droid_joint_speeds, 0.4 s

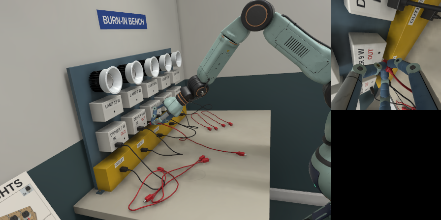R joints 6 28 103 126 25 63, 668 13 963, 79 25 -55, -61 25 -76, 5, tips 0 -7 144, 12 4 145, -11 3 146. Torso joints 229. Base. Camera 180 926 1298, 41 -87 -27, -91 -39 -13

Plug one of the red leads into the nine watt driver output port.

[-0.02, 0.07, -0.10, 0.07, -0.02, -0.09, 0.88, 0.000, -0.003, 0.001, 0.000, 0.000, 0.000, 0.000, 0.000, 0.000, 0.000, 0.000, 0.000, 0.000]
